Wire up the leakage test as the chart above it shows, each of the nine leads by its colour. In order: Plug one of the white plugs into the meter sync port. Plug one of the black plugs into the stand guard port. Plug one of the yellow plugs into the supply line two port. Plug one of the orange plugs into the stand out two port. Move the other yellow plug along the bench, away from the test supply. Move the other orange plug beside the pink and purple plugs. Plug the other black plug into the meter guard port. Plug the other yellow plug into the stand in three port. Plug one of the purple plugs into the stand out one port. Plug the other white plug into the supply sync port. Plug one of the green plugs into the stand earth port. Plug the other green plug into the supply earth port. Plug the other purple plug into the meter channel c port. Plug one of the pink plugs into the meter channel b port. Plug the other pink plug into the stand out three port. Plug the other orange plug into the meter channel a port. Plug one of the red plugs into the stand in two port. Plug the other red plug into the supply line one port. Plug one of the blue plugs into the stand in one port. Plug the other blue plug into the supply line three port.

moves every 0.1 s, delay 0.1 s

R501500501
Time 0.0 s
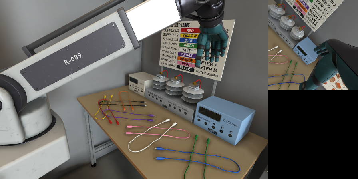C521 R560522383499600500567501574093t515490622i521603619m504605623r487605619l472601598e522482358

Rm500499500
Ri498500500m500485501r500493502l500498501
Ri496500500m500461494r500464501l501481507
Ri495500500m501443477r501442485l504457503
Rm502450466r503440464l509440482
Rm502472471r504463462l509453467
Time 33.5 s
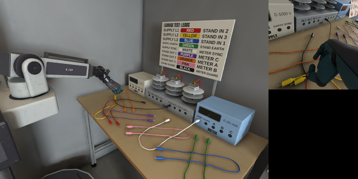C521 R466616528511592536590507456003t517532604i518563605m506536587r491532578l482532570e423562498

hold
hold
hold
hold
hold
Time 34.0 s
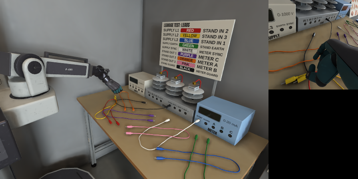C521 R465616529511592537590507456003t517532604i518563605m506536587r491532578l482532570e422562499

hold
R499504504500497500500
R497508509500494500500
R497509511500489500500
R497508511500485500500
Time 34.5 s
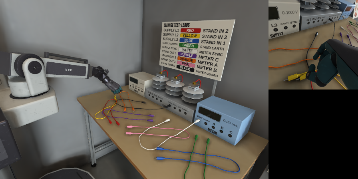C521 R464618531509592537592507462003t517532604i518563605m506536587r491532578l482532570e422563499

R497508510500482500500
R496509511500481500500
R496509511500481500500
R497509510501481500500
R498510509501481501500
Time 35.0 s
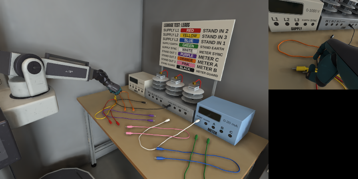C521 R461624538495593537600506498003t517532604i518563605m506536587r491532578l482532570e424568496

R498510509500482501500
R498511508500483500500
R499512507501485500500
R499515506501490500500
R498518505500495500500
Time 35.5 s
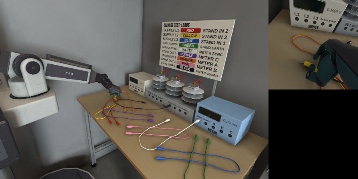C521 R459630542484592535596507526003t517532604i518563605m506536587r491532578l482532570e429574495

R499518503
R500517502
R501511501
hold
Ri499502501
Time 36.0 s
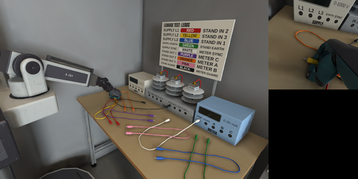C521 R459636543484593534596506528002t517532604i519562603m506536586r491532578l482532570e429579496

Ri499502502
Ri499503502
R500504499i500498501
R500504499500500501500i500497501
hold
Rt500502500i500500501
Rt500506498i500498499m500499497r500499497l501500498
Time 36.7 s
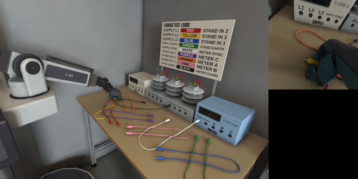C521 R459636543483593534596507528001t518532604i519560603m507536586r491532578l482532570e429579496

Rt501510496i501494497m500498496r500499496l501499496
Ri501493497m500498496r500499496l502499496
Rt500510496i501492497m500498496r500499496l502499496
Rm500498496r500499496l502500496
Rm500499496r500499496l501499496
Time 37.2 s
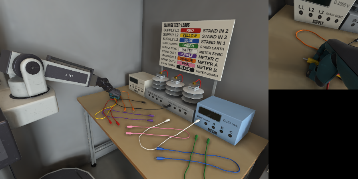C521 R458636543483592534596507528000t518535603i519559602m507533581r492530574l483531565e429579496

Rm500499496r500499496l501499496
R502497501t501514492i503488493m500499496r500499496l500500497
R504487502t501517489i503485490m500499496r500499496
R505478504500502500500t501516490i503486491m500499496r500499496l500500498
R506475504500506500500t501512493i502489494m500500496r500500496l500500498
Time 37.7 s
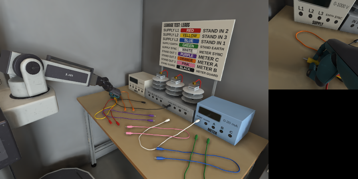C521 R459633543483592534596507528000t518536604i519558603m507532575r492529568l483531559e429574496

R507477506500511501500t500509495i501492496m500500497r500500496l500500498
R508479508499517501500t501510495m500501498
R510480511499521501500t501512493i500489494m500501498r500500497
R513483513499523502500t502514491i503488492
R515488516499524502500t502516490i503486491
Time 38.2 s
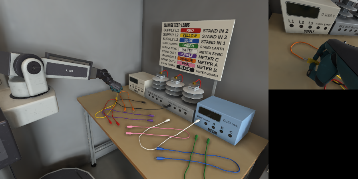C521 R463622547491593537600508504000t518536604i519559603m507532570r492528565l483530556e428566504

R517492517499524501500t502518489i503485490
R517495518499524501500t503519487i504484488
R518499518499524502500
R518501519500524502500
R518503519500524502500t502519487i504484489
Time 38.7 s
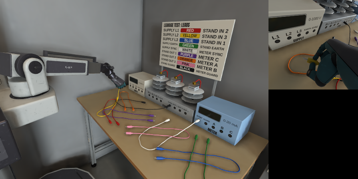C521 R473618557506593536589512456000t518536604i519558603m507533570r492528564l483530556e433563528

R518504518500523502500
R518505517500523501500
R518507516500521501500
R518510516500517501500
R517512513500511501500
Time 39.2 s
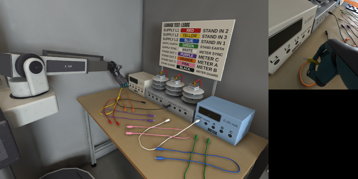C521 R482620566518593532564514424000t518537604i519558603m507533570r492528564l483530556e443566549

R515514510
R510512507500501501500t502517488i503486491
R505506503t501513492i502490495r500500498
R502501500500500500500t501509495i501493497l501501500
Rt501509494
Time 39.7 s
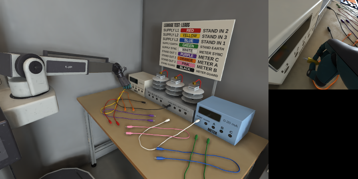C521 R487626570519593530558514420000t518536604i519559604m507533570r492528564l483531556e448570554

hold
Ri502492495l500500501
R502500501501502499500
R503501502501505498500
R503502503501505498500
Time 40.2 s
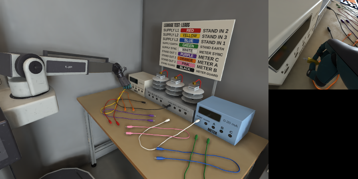C521 R488626570521593531556514419000t518536604i520559604m507533570r492528563l483531556e448570555

R504502503501505498500
R504501503501504499500
R504500503501503499500
R505500502
R505500502
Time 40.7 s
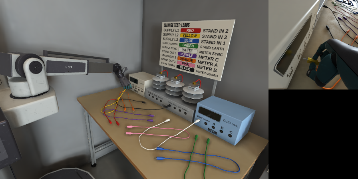C521 R490626572526592530551514415000t518536604i520559604m507533570r492528563l483531556e449572558

R505500502
R505500503
R505500503
R505500503
R505500503
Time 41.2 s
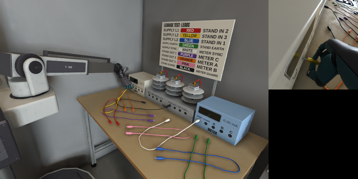C521 R492626574526592530551514415000t518536604i520559604m507533570r492528563l483531556e451572559

R506499503i501490494l501500501
Rt502512494i502489493
Rt503513493i503487492
R502501501t503515491i501485490
Rt503517489i500485489
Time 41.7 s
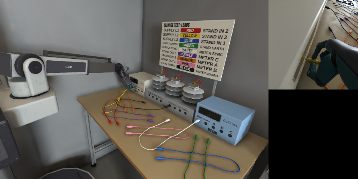C521 R493626575526592530551514415000t517536604i520558603m507533570r492528563l483531556e452572560

Rt503514492i502489494
hold
Rt504515491i503488493
R502500501t505519487i504484489
R504500503500502500500t505522484i505482486
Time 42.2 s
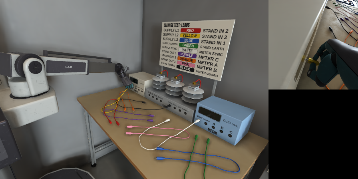C521 R493626575526592530551514415000t517536604i519558603m507533570r492528563l483531556e452572560

R506501504500503500500
R507501505500504500500i504482487
R508501506500504501500
R508501507500503501500
R508502506500502500500t505521485
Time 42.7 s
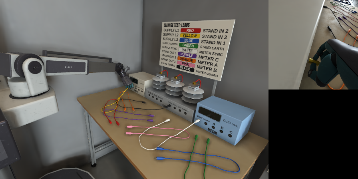C521 R495626576528592529545514412000t515537604i519558602m507533570r492528563l483531556e454572564

R506502505500501500500
R504502503500499500500
R502502501500497501500
R500502499500495501500
R499501498500495501500
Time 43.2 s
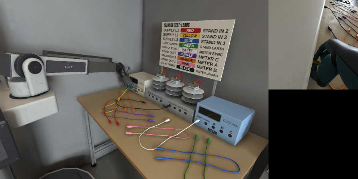C521 R495626576528591530546514413000t515537604i520557602m507533570r492528563l483531556e454572562

R498501498
R499501498
hold
hold
R500501500t502513492i502490494r500501500
R501501500500501500500t500501499i500499499r500501500l500500501
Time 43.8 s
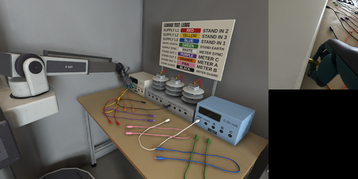C521 R495626576526592531550515414000t516537605i519557602m507533570r492529563l483531556e454571561

Rt500499500i501500500r500500499l500500499
Ri500501500r500499499l500500499
Rt500499499l501500500
R500499500t501499499i500501500l500500501
R498491498t501496501i500503501
R494481495500499500500t501495501i500503501
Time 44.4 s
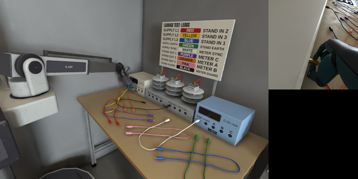C521 R494625576526592530549515414000t517534605i519560603m507533570r493528563l483531556e453570561

R486476489500497500500t500497500m500500503r500500502l500500502
R481476482500495500500t500500499i499501501m500501508r499501506l500500504
R485485471499490499500i499501501m500502509r499503508l500500507
R493494461499484499500m500502509r499502509l500501509
R500499456499479499500t501500499m500503505l500500505
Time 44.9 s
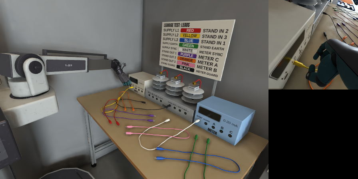C521 R487616563522592533562513423002t517532604i518563604m507534579r492530572l482531563e445562545

R504500456499476499500m500501503r500500505l500500505
R506500457498474499500m499501503r500501503l500500504
R507500457498474498500r500501503l500501505
R507500457499474498500m500501503l500501502
R507500457500474499500l500501502
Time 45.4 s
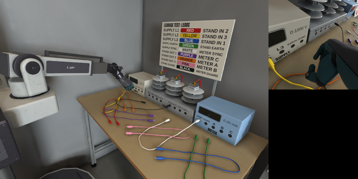C521 R489616543508592538589510455003t518532604i518563604m506536584r492531578l482531569e445562517

R507500457500474499500m500501502
R507501457499474498500m500500502
R507501458499476498500
R507500459500478498500
R507499465500484498500
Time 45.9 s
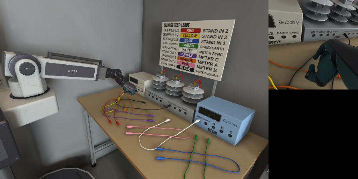C521 R492616518491592537600508504003t518532604i518563604m507536587r492531578l482532570e451562479

R505500474500490499500
R503501487499495500500
R501501496
hold
R500500500500500500500
hold
